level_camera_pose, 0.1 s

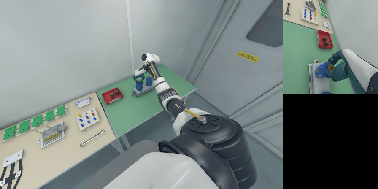R -22 555 605, 1 100 -1, -100 1 7, 14, tips 18 33 124, 24 58 124, 5 66 125, -10 41 58, -21 40 53. Base. Head -34 50. Camera 701, 0 77 64, 100 0 0
R495639401501600499400501507014t500500500i500500500m500500500r500500500l500500500 B500500500 E500500

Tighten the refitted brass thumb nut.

R494638402501600500408501539000t495511496i499500500m501491497r500501498l500500499
